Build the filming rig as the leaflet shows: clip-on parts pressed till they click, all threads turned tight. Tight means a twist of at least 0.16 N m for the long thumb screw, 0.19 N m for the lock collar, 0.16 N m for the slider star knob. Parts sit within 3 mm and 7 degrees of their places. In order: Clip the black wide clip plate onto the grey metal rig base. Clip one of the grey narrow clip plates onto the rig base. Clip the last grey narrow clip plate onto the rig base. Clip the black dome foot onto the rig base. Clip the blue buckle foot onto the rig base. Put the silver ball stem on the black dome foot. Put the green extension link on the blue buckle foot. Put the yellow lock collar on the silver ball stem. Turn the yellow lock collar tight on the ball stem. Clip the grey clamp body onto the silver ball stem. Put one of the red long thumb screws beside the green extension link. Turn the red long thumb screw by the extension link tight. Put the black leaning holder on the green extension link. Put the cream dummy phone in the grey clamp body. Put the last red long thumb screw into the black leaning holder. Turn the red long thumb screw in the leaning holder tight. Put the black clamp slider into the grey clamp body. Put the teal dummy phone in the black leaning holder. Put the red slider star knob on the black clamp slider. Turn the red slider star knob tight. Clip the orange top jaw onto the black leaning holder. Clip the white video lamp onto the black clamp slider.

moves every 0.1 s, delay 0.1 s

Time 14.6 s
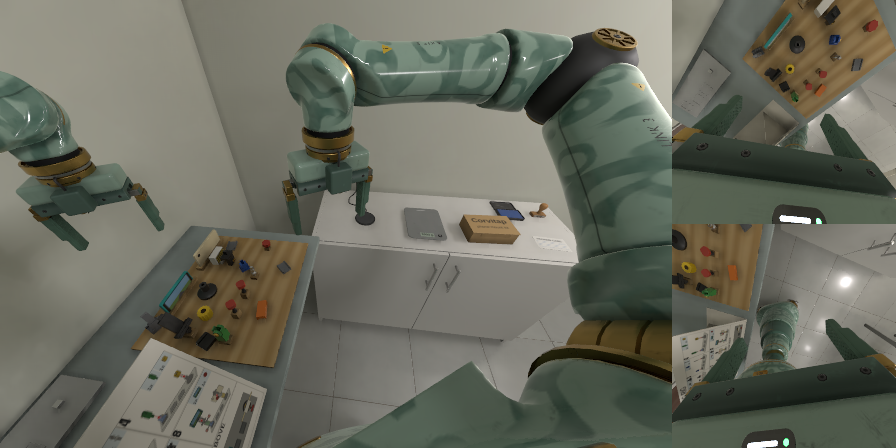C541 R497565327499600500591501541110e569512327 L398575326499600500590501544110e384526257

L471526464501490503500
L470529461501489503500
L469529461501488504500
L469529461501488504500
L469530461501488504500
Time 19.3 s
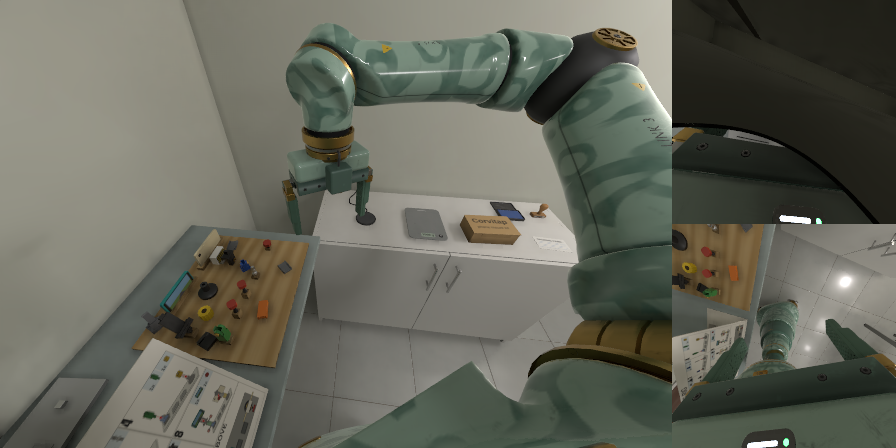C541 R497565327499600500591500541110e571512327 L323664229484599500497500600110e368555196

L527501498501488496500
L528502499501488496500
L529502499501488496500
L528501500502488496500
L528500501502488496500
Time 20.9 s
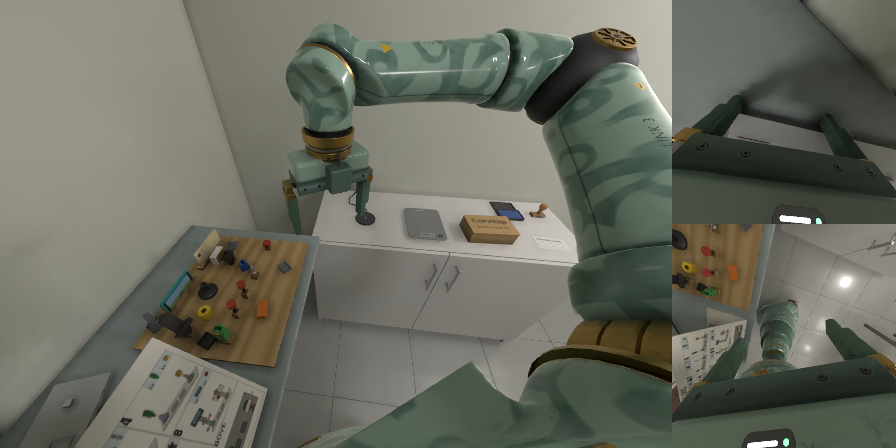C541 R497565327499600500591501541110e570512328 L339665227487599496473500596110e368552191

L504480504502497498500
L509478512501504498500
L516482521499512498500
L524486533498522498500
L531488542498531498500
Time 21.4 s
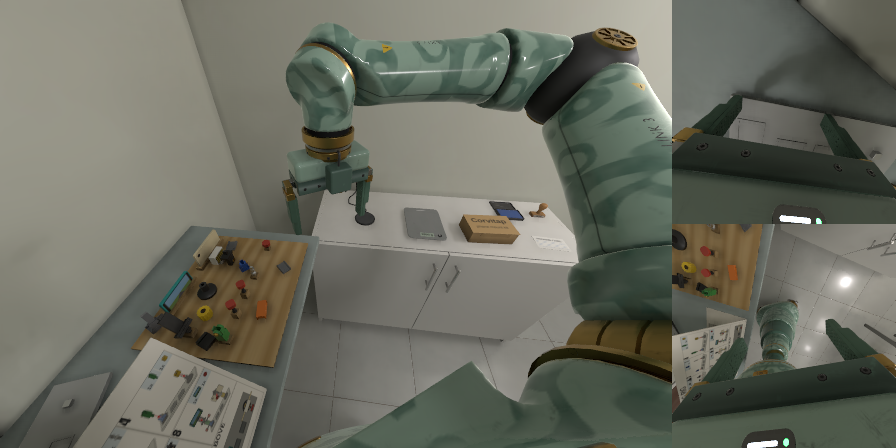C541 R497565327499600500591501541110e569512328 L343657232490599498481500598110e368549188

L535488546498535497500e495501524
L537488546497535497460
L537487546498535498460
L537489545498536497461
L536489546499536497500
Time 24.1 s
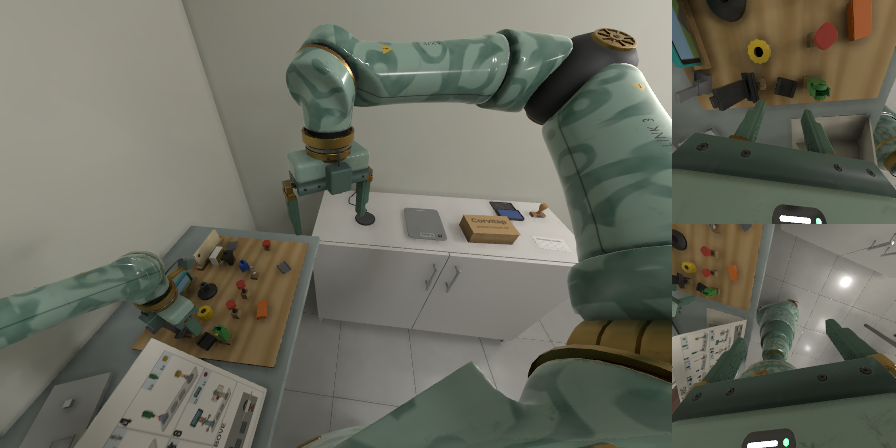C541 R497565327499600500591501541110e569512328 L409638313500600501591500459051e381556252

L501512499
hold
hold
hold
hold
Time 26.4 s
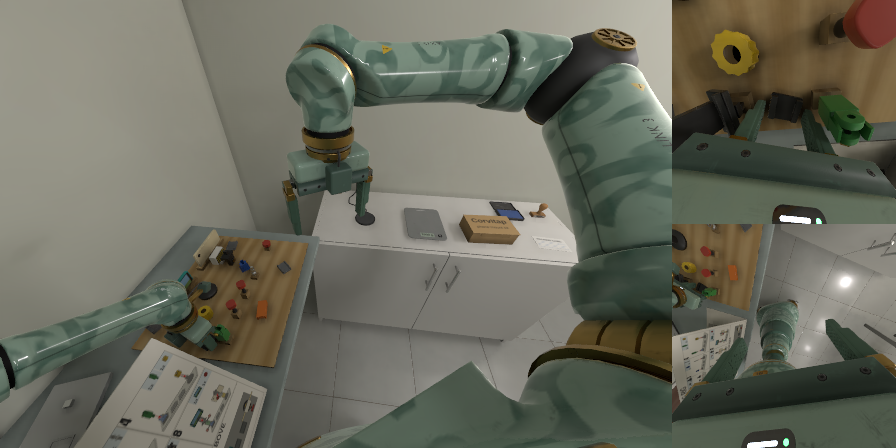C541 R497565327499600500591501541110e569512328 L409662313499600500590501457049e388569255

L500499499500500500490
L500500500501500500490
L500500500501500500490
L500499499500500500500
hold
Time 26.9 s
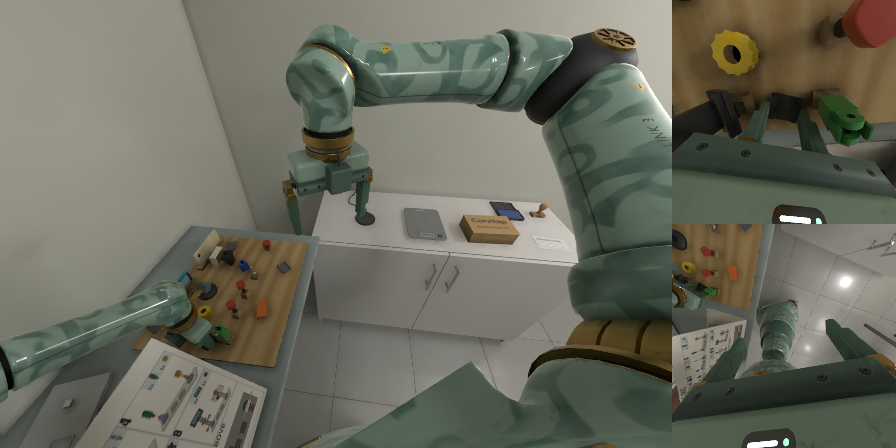C541 R497565327499600500591501541110e569512328 L409662313499600501590501457039e388569255

hold
L501500500
hold
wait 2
L499488497
L496479493
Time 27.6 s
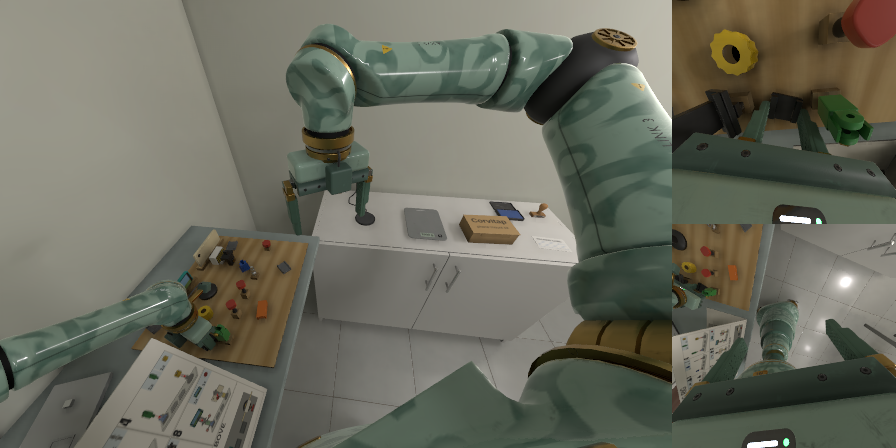C541 R497565327499600500591501541110e569512328 L409662313499600500590501457039e388569255

L489483480500496500500
L482492466500493500500
L477497456500491499500
L473499450499489499500e475489458
L472500447499488500500
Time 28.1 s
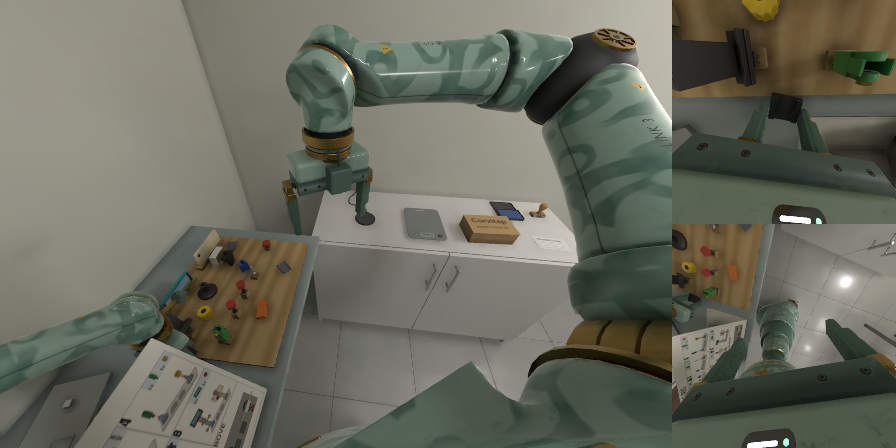C541 R497565327499600500591501541110e570512328 L402655299499600501594501466039e377563242

L472499448499489500500
L472499448500489500500
L472500447500488500500
L472500448500489500500
L471499449500489500500
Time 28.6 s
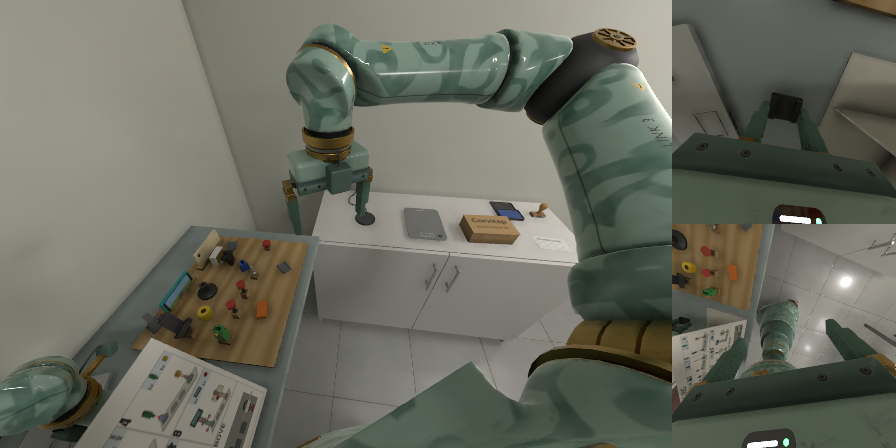C541 R497565327499600500591501541110e570512328 L386655270499600501599501488039e367557215

L471499448499489500500
L472499448499489500500
L472500448500489500500
L472500450500489500500
L474501452500489500500
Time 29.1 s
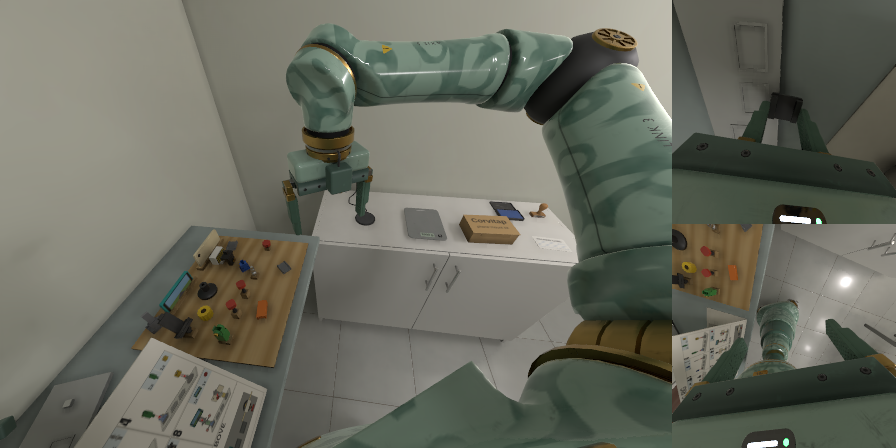C541 R497565327499600500591501541110e570512328 L370655242499600501600501509039e368550189

L477502458500491501500
L484507471500494501500
L491510483
L496507493
hold
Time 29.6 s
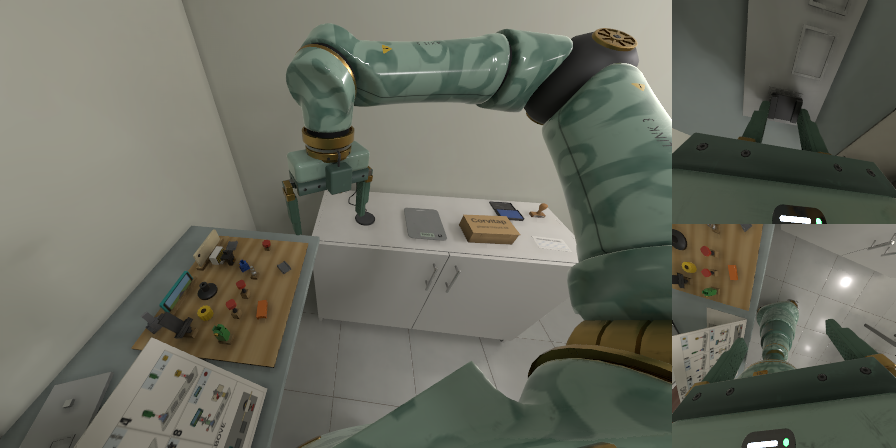C541 R497565327499600500591501541110e570512328 L359658223499600501597501523039e370546179

hold
hold
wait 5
L501500500
L503500500499499499500
L503501500
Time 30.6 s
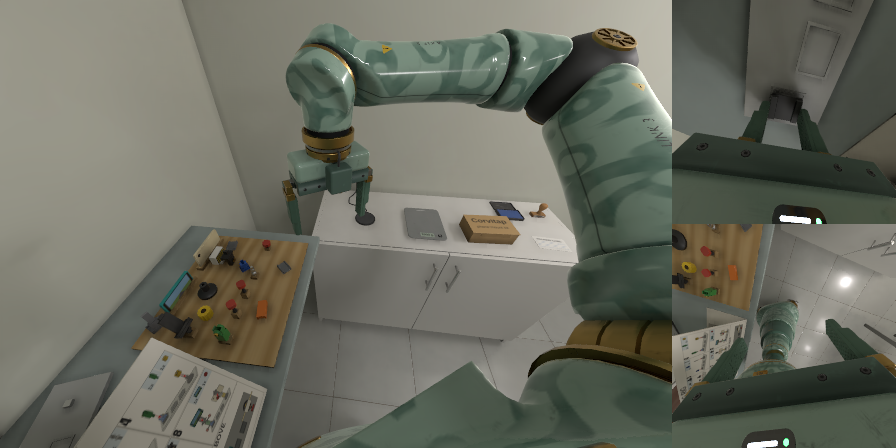C541 R497565327499600500591501541110e569512328 L359659222499600501597501523039e370546179

L501502501
L500504500
L500505499
L500504500
L500504500
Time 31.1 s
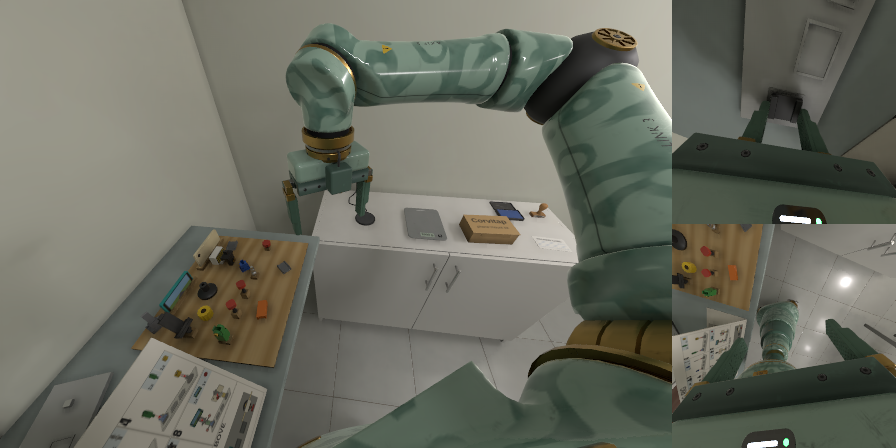C541 R497565327499600500591501541110e570512328 L359660222499600500597501523039e370547181

L501503500
L500500500
L501500500
hold
hold
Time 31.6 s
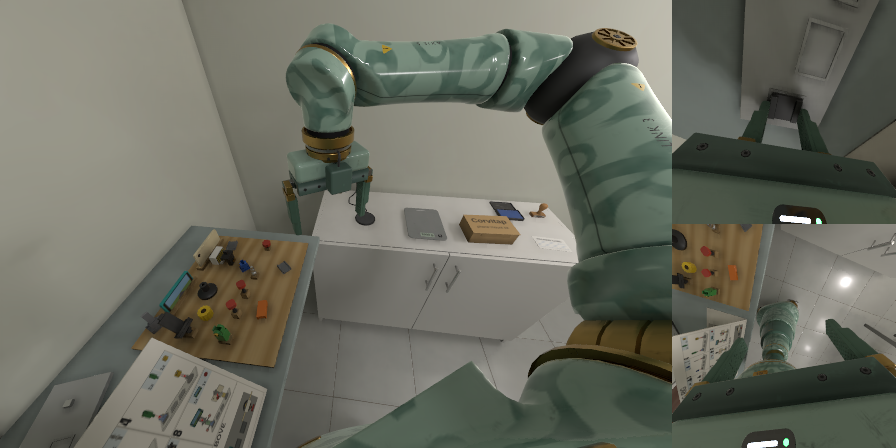C541 R497565327499600500591501541110e570512328 L359661222499600500597501523039e370547181

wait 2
L501502501
L501505501
L501507501
L501509500
L501510500
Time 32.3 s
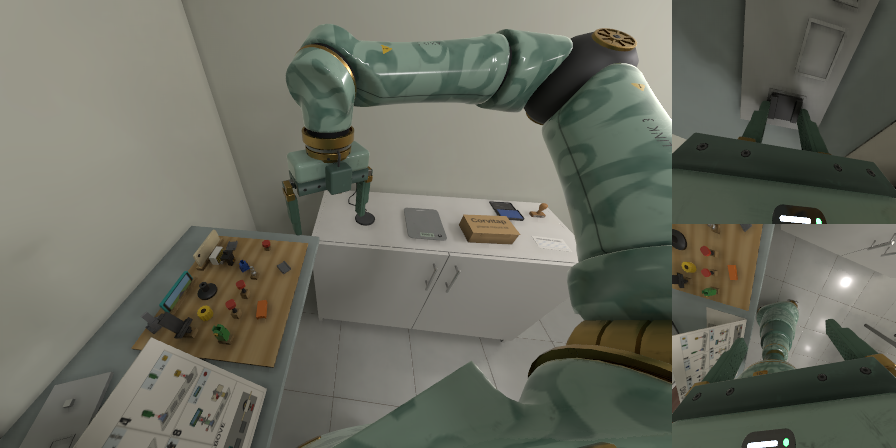C541 R496565327499600500591501541110e569512328 L358661223499600500597501524039e369548182

L501511500
hold
hold
hold
L502505501
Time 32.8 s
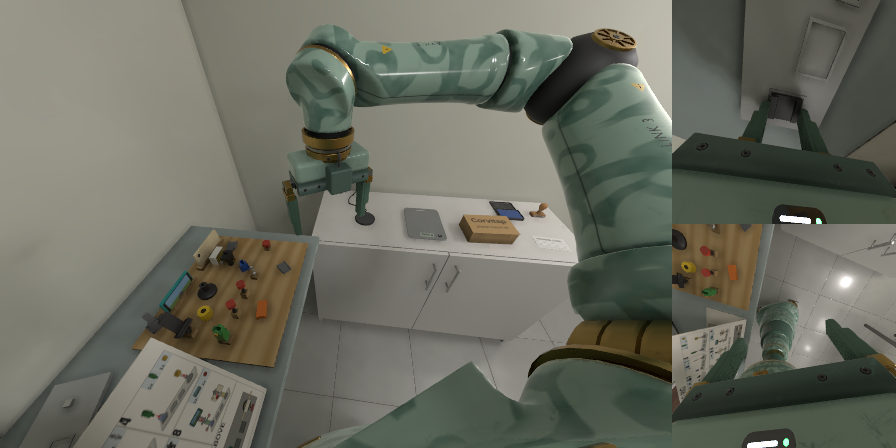C541 R496565327499600500591501541110e569512328 L358661222499600500597501524039e369548182

L502501501
L502500501
L502499501501500500517
hold
hold
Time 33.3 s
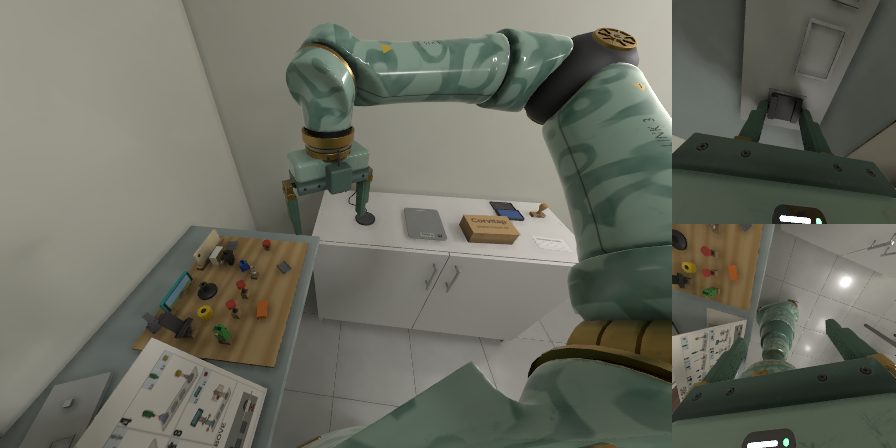C541 R497565327499600500591501541110e569512328 L359661223499600501597501524056e370547181

hold
hold
hold
hold
L500492500
L500483500
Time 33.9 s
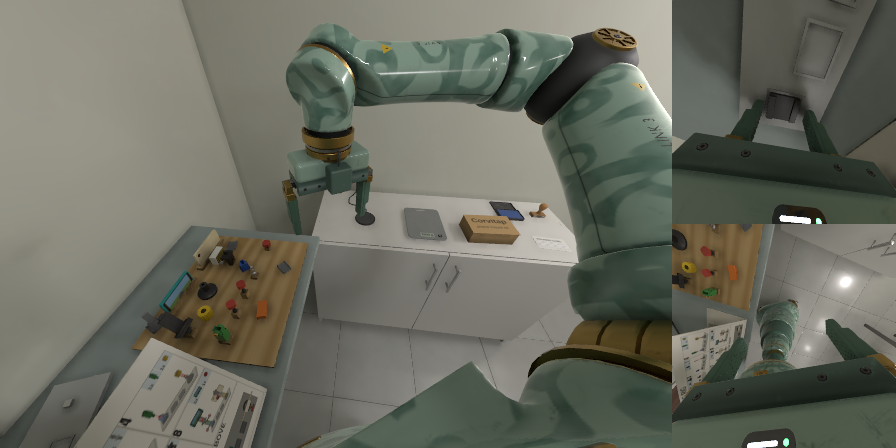C541 R497565327499600500591501541110e569512328 L359661223499600501597501524056e370547181

L500481500
L500483500
L500490500
hold
hold
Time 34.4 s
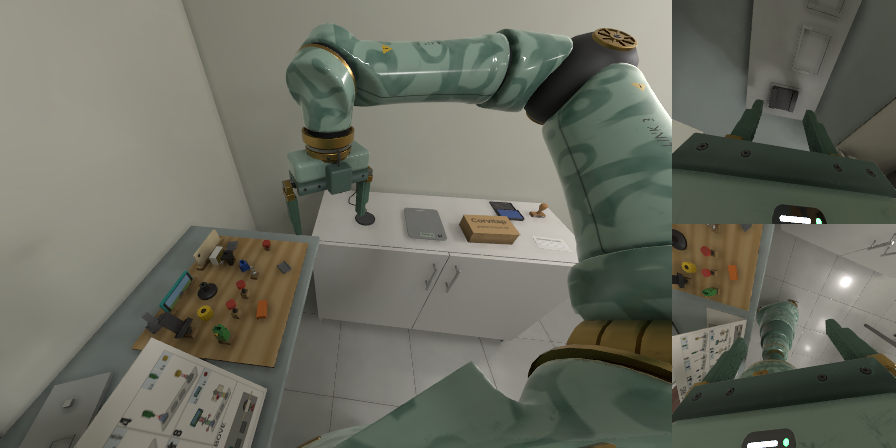C541 R497565327499600500591501541110e569512328 L359653223499600501597501524056e371543176

hold
B502499501
B504497502
B507495504
B511492505
B514490507
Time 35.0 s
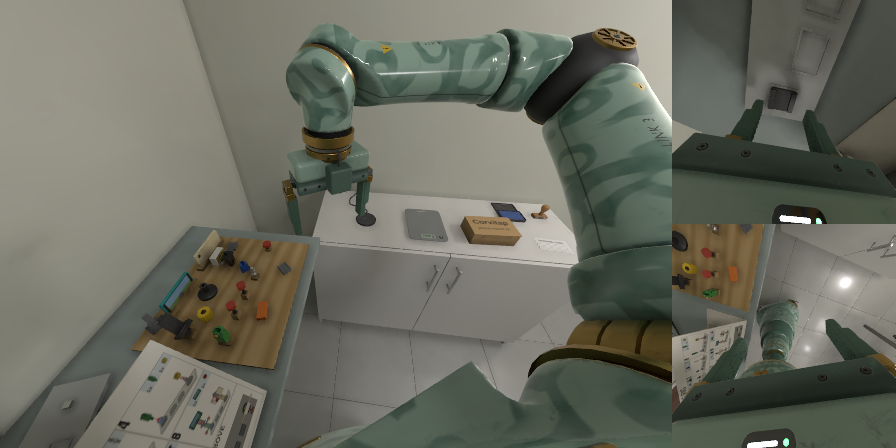C541 R497565327499600500591501541110e570512328 L359653223499600501597500524056e372543176

B516488508
B519487509
B522485510
B524483512
B526482513
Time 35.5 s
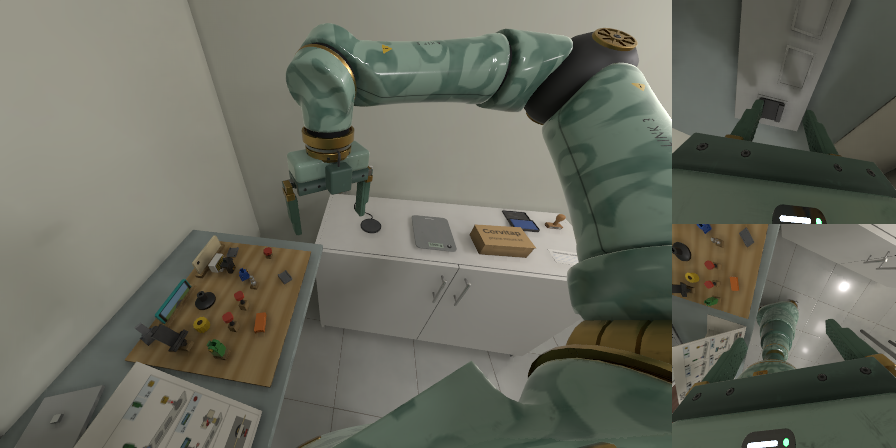C541 R497565327499600500591501541110e569512328 L359653223499600501597500524056e371544176

B528481514
B529480514
B530479515
B532478515
B533477516
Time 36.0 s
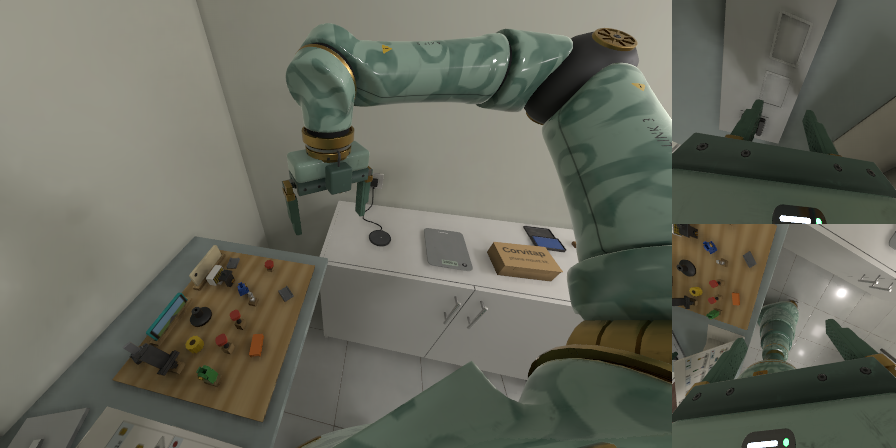C541 R497565327499600500591501541110e570512328 L359653223499600501597500524056e372543176

B533477516
B533477516
B533477516
B532478516
B532478515
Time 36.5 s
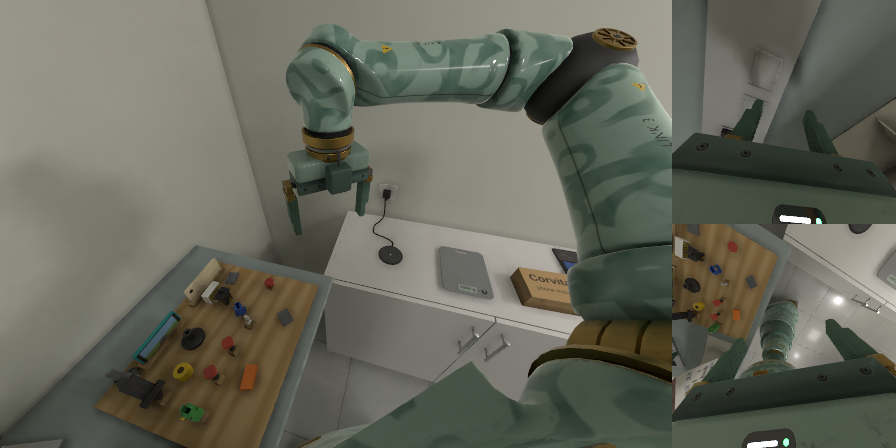C541 R497565327499600500591501541110e569512328 L359653223499600501597501524056e371543176

B531478515
B529480515
B527481514
B526482512
B524483511
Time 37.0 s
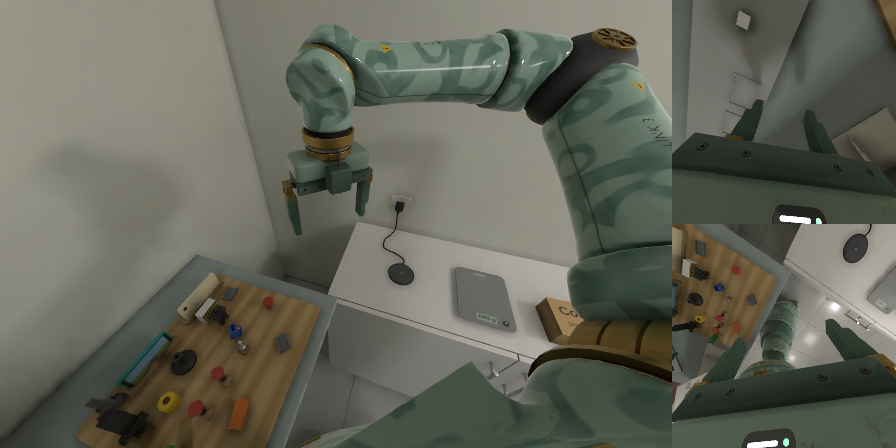C541 R497565327499600500591501541110e569512327 L359653222499600501597501524056e371543176

B521485510
B519487509
B516489508
B513491507
B510493505
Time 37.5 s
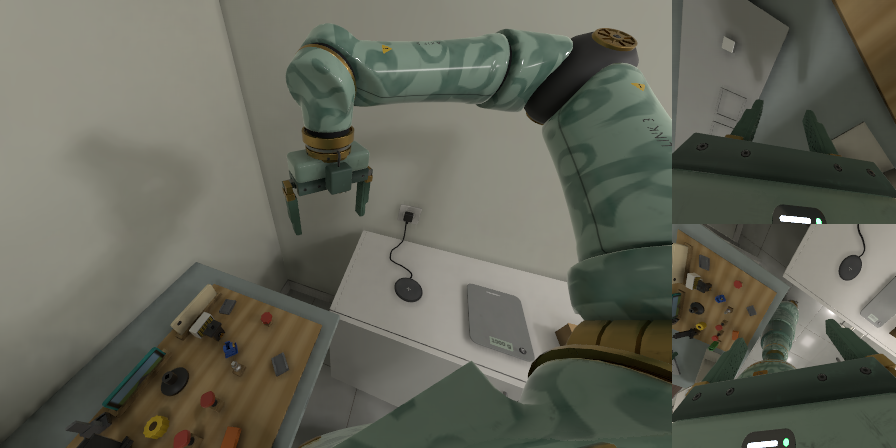C541 R497565327499600500591501541110e569512327 L359653222499600501597501524056e371543176

B507495503
B504497502
hold
hold
hold
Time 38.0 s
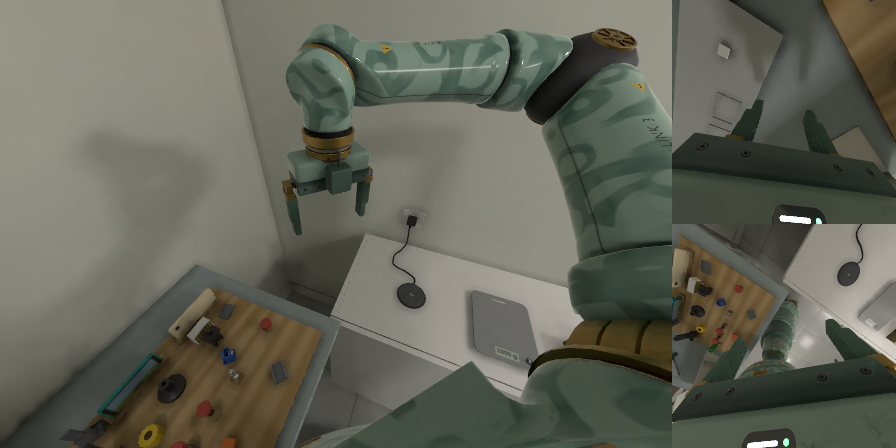C541 R497565327499600500591501541110e569512328 L359653222499600501597501524056e371543176

R500500499
R499500498499500501500
R498501496497500502500
R496501493495500503500e501501500
R494501490493500504500e501501500
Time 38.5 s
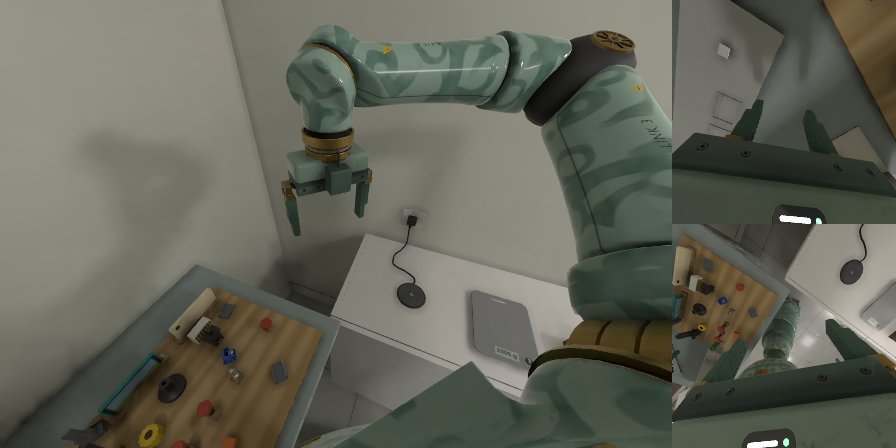C541 R496565326498600498591503541110e570513328 L359653222499600501597501524056e371543176

R492502487491500505500e501503501
R490501485490501506500e502504501
R489500482488502507500e501504501
R487498480486503508500e503507502
R484496479484504510500e503508502
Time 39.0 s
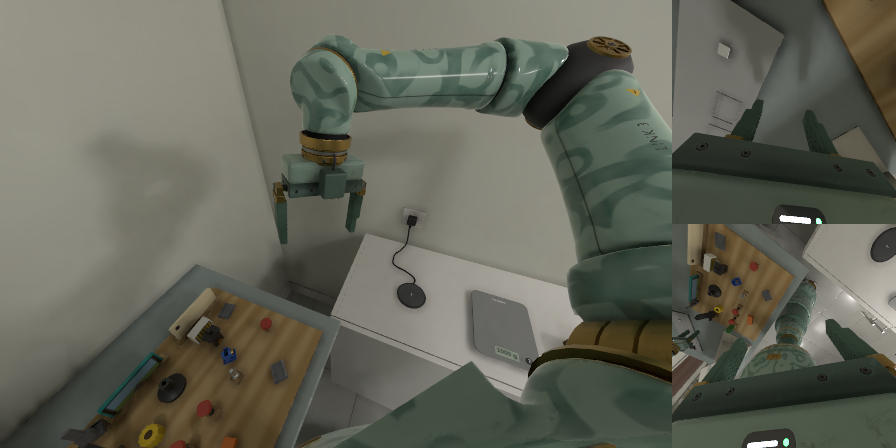C541 R491566319488597481591519538110e570514328 L359653222499600501597501524056e371543176

R482493478482505511500e504509502
R480489478481506511500e504508502
R478485479479508512500e504509502
R476480481477510513500e506508501
R474475485476513513500e506509501
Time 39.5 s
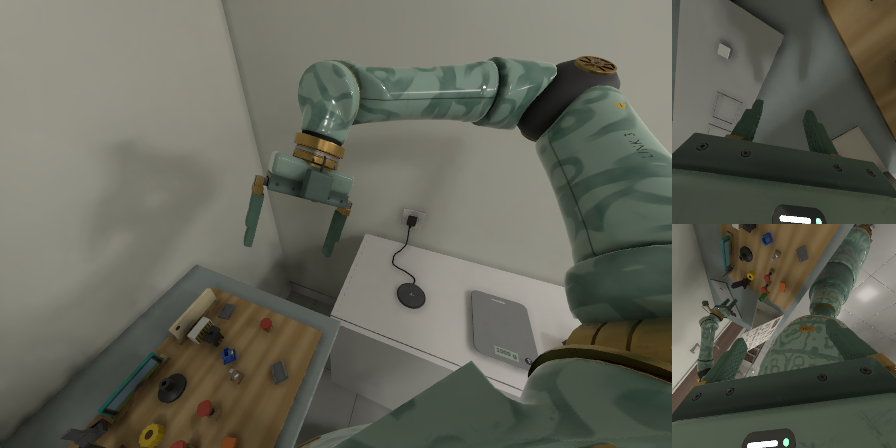C541 R480561307465581452587547516110e572519330 L359653223499600501597501524056e371544176

R473471491475516513500e507511501
R472468498473518513500e505514502
R470466506471520513500e505514502
R468467517471524512500e503514502
R468472528472527511500e503516502
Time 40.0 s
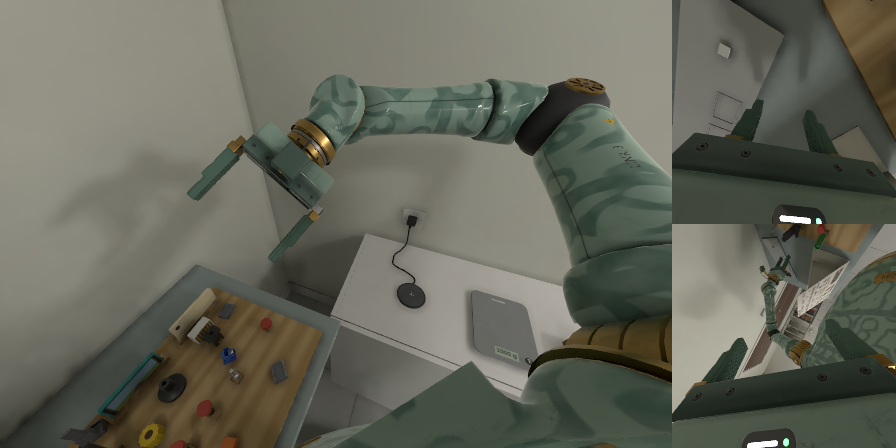C541 R465545304433540438570562464110e574524330 L359653223499600501597501524056e371543176

R469479537474529509500e503516502
R472490541477529507500e499516503 Le499500500
R475500542482529505500e497517503
R479509542487529502500e495518503
R484516540490528500500
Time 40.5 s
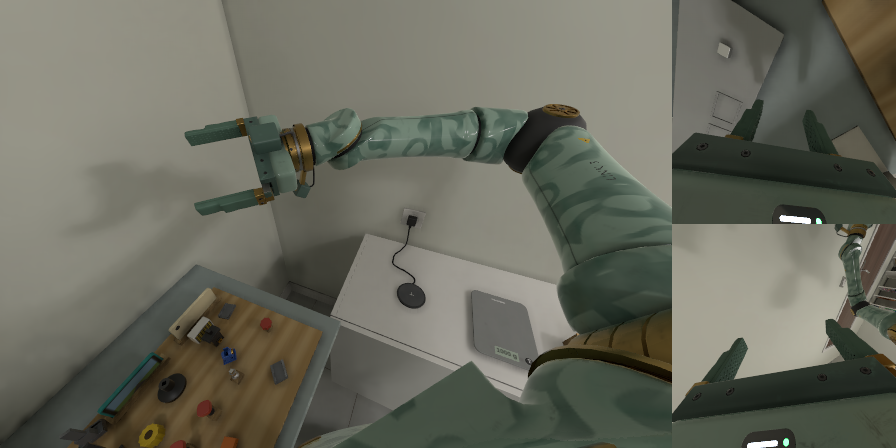C541 R449537324404505472527541413110e574532332 L359653222499600501597501524056e371543176

R489521538492528498500
R494526536493528497500e491519502
R499530535494527495500e491523502
R505533534494526492500e492521501
R512536532493527490500e492517501
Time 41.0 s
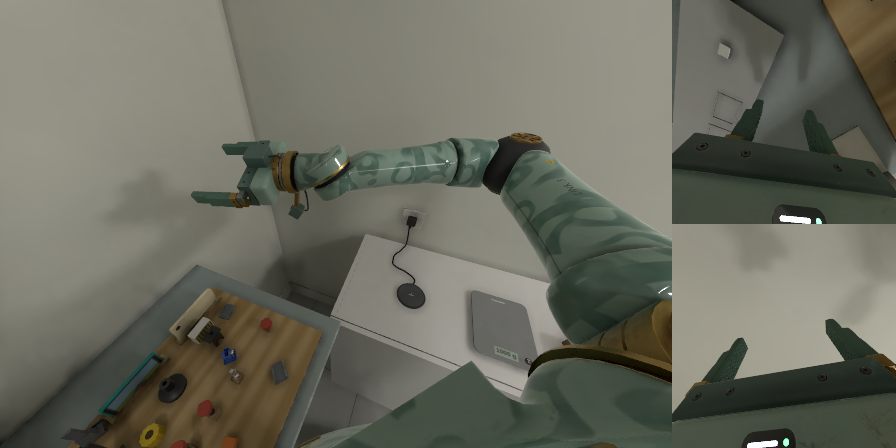C541 R444549345403508522480526405110e570542333 L359654223499600501597501524056e371544176

R520537532492527488500e494514500
R529541533490527485500e496511500
R538542534488527482500e498506500
R545542531485525480500e500502500
R548536525483522480500e502496500
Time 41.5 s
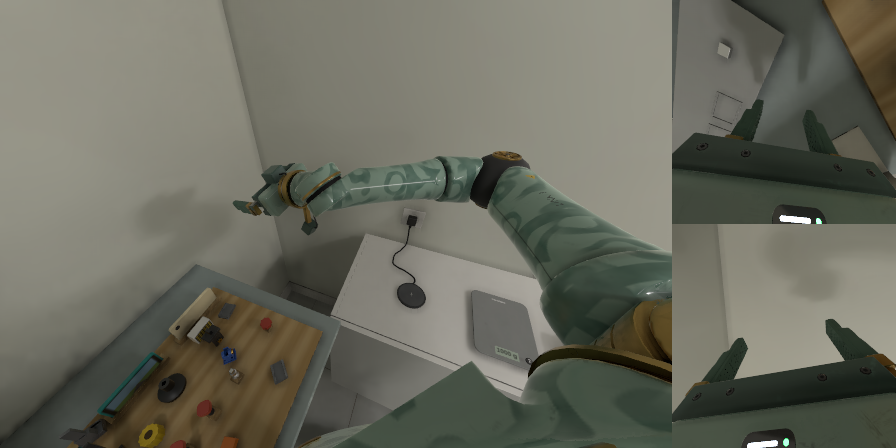C541 R457571363431538561442520421110e567549333 L359653222499600501597501524056e371543176

R547529517482519481500e503493500
R544522510482515483500e503491500
R542518504481513485500e504490500
R539514499481511487500e504490500
R535509495482508488500e506492499
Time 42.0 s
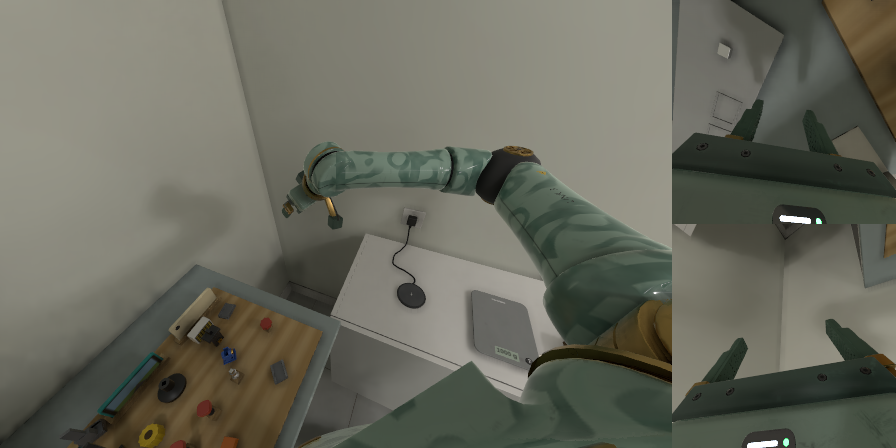C541 R481586371470576558424518437110e570546333 L359653222499600501597501524056e371543176

R532505492482507489500e505493499
R528503490483506491500
R524500488484504492500
R521497488485502493500
R519496488486502495500
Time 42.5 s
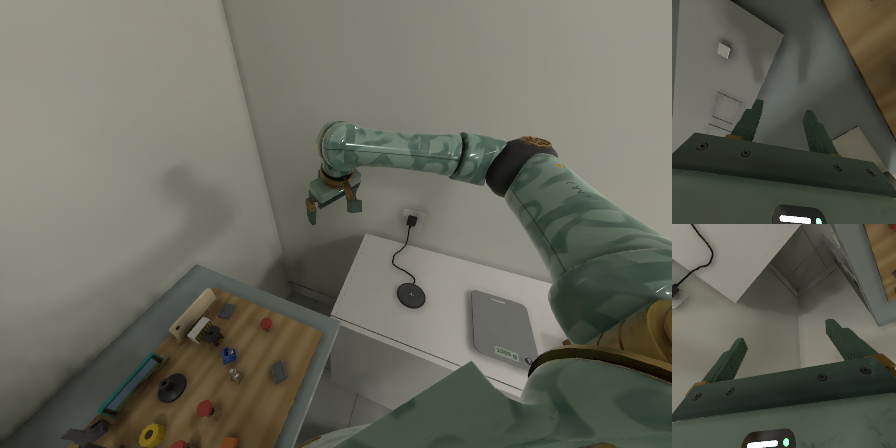C541 R498590367491595531420512441110e573542332 L359653223499600501597501524056e371543176

R516495488488501496500e504497499
R513495489489500496500e503498499
R511495490490500497500e503497499
R509494492492500498500
R507495493493500499500
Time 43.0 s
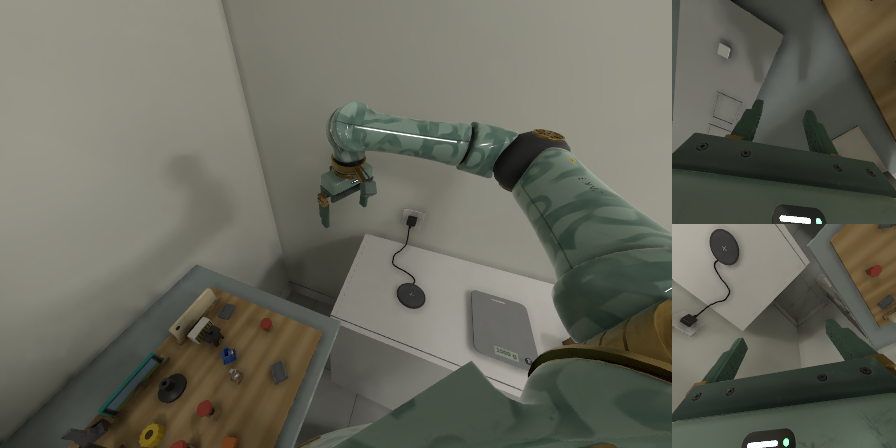C541 R506588360498600509420504440110e575540332 L359654223499600501597501524056e371544176

R505496494495500499500
R504497496496500499500
R502498498
R501499499
hold
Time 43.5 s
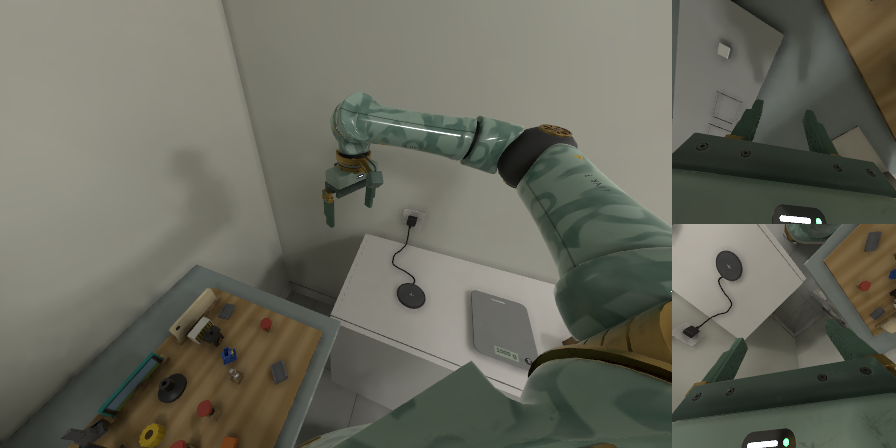C541 R508586358500600500420500440110e576538331 L359654223499600501597501524056e371544176

hold
L504485503500499500500
L510472508
L524473519500498500500
L539481530500497500500
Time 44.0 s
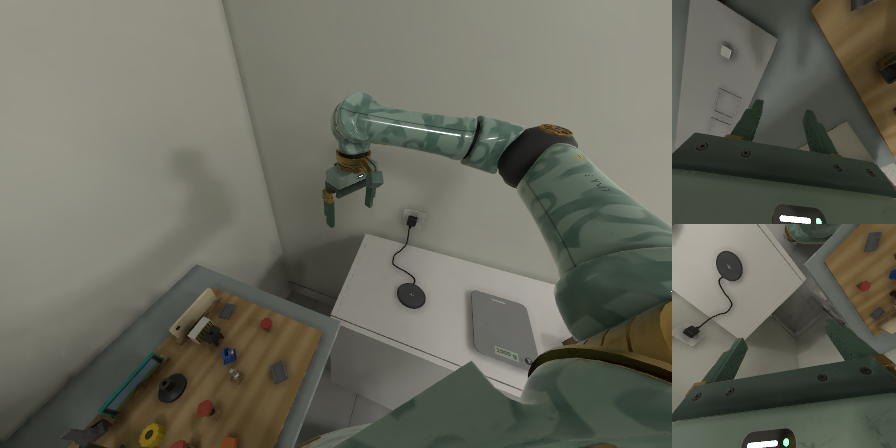C541 R508586358500600500420500440110e576538332 L363646225499600501597501525056e373541174

L546488537
L548493540500498500500
L548496540500497499500
L548496539500497499492
L549495540500497500500e491521548
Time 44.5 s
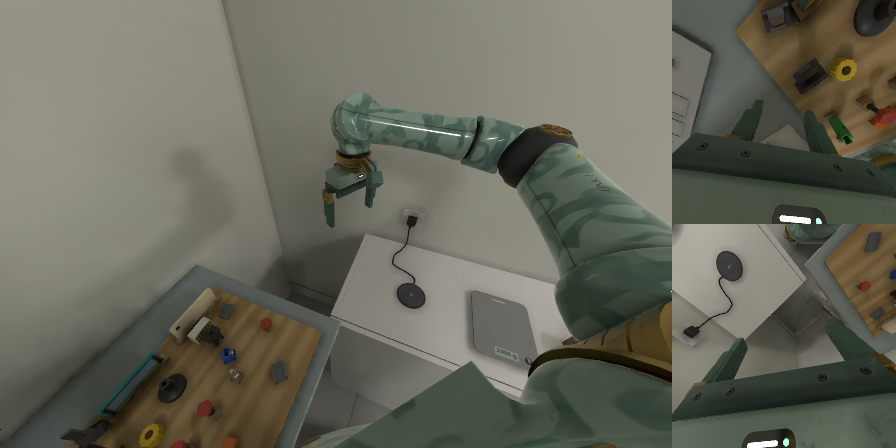C541 R508586358500600500420500440110e576538331 L388641246499600501595501530056e368547185

L548495540500497500500e495520556
L548495540500497499500e500519559
L548496539500497499500e505518560
L548496539500497500500e511516563
L548495539500497500500
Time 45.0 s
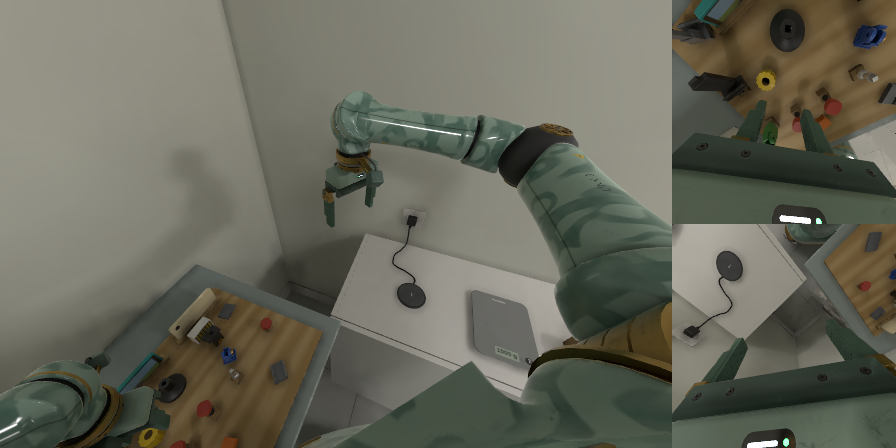C541 R508586358500600500420500440110e576538331 L415638268499600500594501535048e367558216

L549495540500497499500
L549496539500497499500
L549496539501497500500
L550499537501498500500
L550510529500498499500
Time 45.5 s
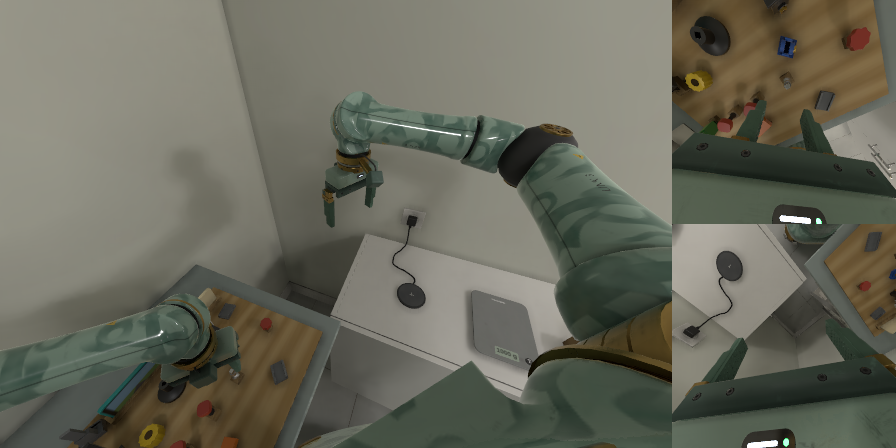C541 R508586358500600500420500440110e576538331 L442636290499600500592501540048e382564249

L547522520501498499500
L537533506501498500500
L527540495501498500500
L515536493
L505527496
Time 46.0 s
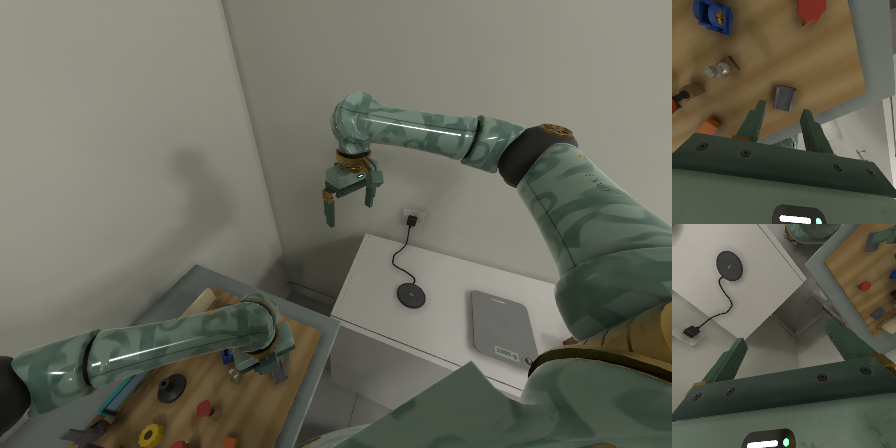C541 R508586358500600500420500440110e576538331 L463652296499600500590501544048e401575264

L500515498500500499500
hold
hold
hold
hold
hold
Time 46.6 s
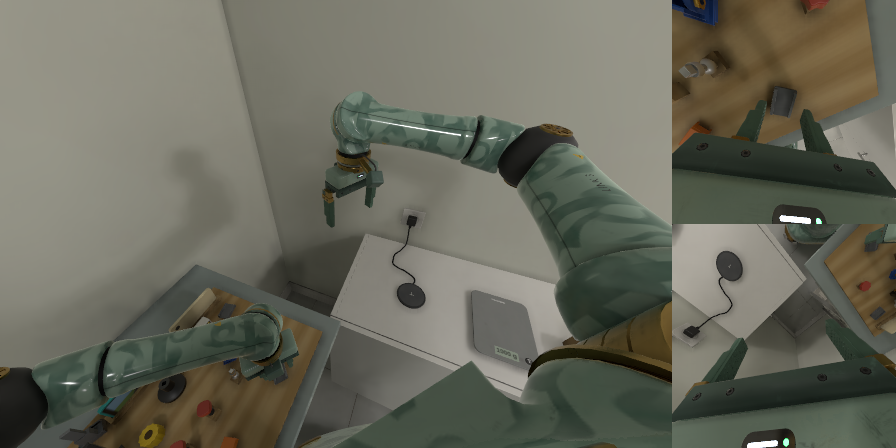C541 R508586358500600500420500440110e576538331 L464657295500600500590500544048e404580262

hold
L499505500501499500500
L498510501
L499511500
L500510500
L500506500
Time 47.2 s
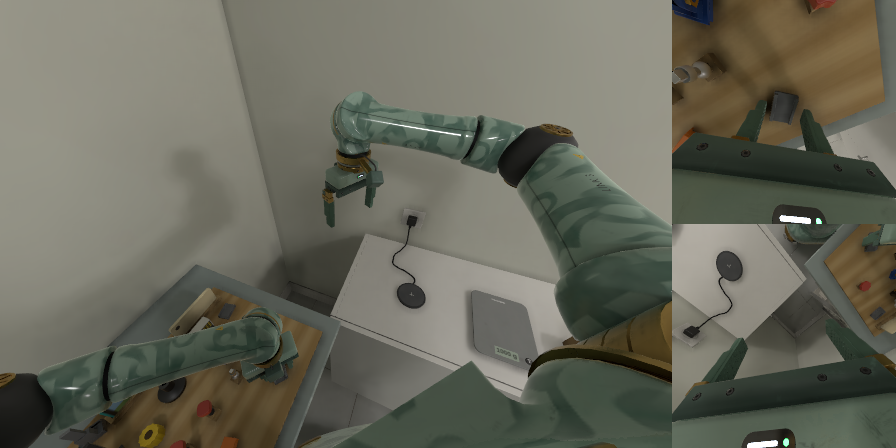C541 R508586358500600500420500440110e576538331 L463661296500600501589500545048e404582261

hold
hold
L500500499500500500460
L500500499500500500460
L500499500500500500466
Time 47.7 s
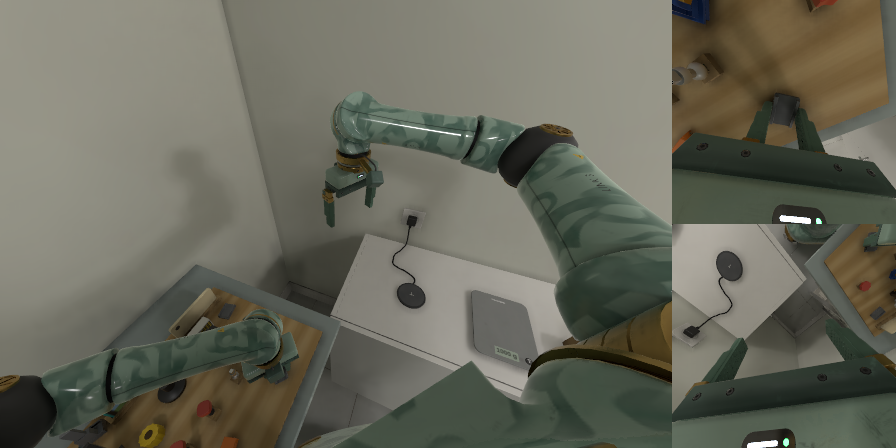C541 R508586358500600500420500440110e576538331 L463662296500600501589500545032e405582261

hold
hold
L500500499
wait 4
L495486501
L489472504500501500500
L480461507500503500500
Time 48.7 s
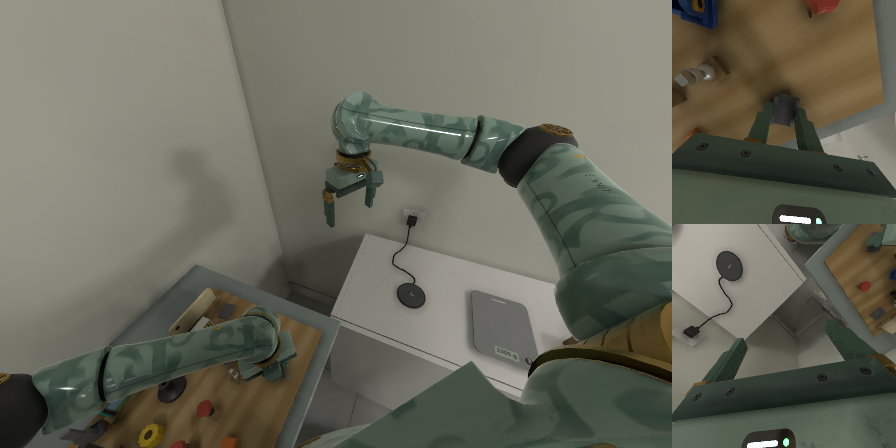C541 R508586358500600500420500440110e576538331 L461658296500600501590500544031e403581261

L473455508500504500500
L466455502499504500500
L460461493499505501500
L455474480500505501500
L453487468500504500500
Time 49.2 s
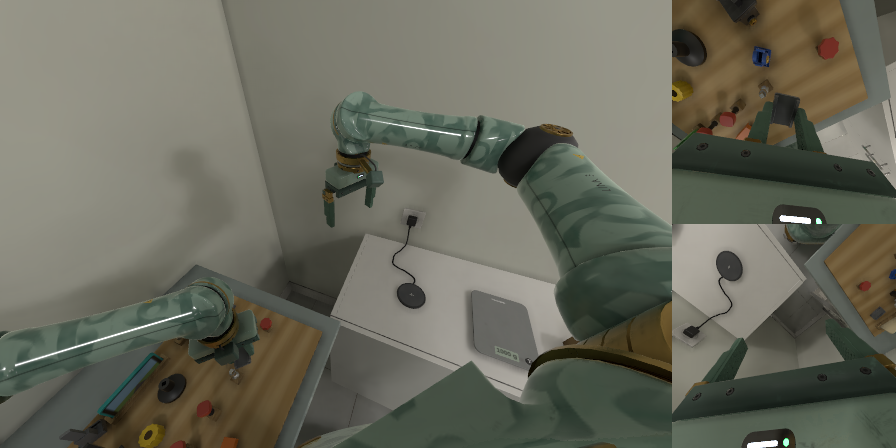C541 R508586358500600500420500440110e576538331 L444636296500600501593500537031e388565257

L454497461499504500500
L456503458499505500500
L457505457499505500500
L457506456500504501500
L458506456500504501500
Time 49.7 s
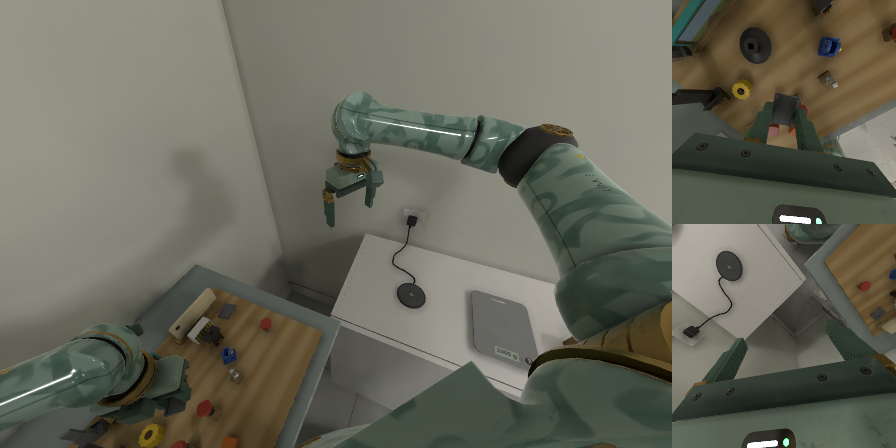C541 R508586358500600500420500440110e576538331 L419636275500600501596499529031e370560229

L458504456499504500500
L458504456499504500500
L458505457499504501500
L458505458500505501500
L458505458500505500500
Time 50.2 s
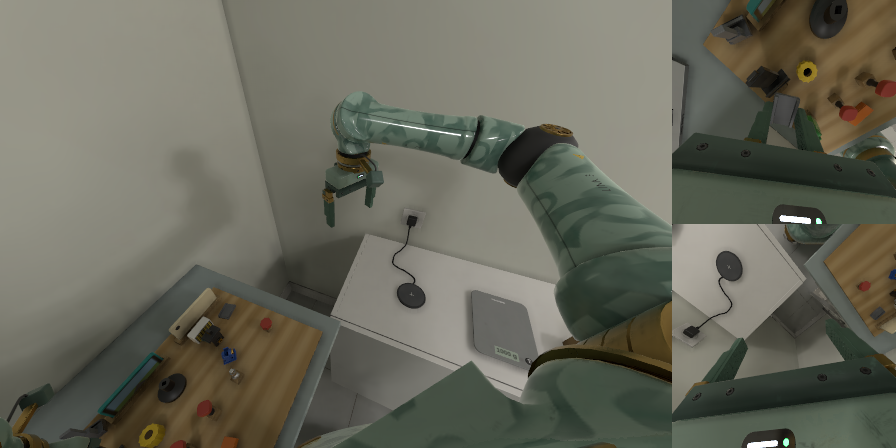C541 R508586358500600500420500440110e576538331 L395639251500600501598500521031e367552195

L457506457500504500500
L457506457500504500500
L457505458500505501500
L457505459500505501500
L457506459500505501500e511490479
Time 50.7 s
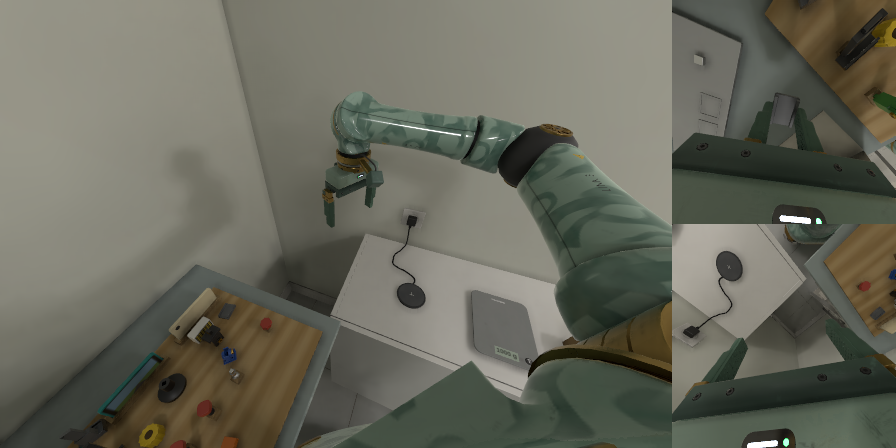C541 R508586358500600500420500440110e576538331 L371642227500600501599500513031e373540173

L457507458500504501500e510494483
L457506458500504500500
L457506457499505500500
L457507457499505501500
L461509459500505501500
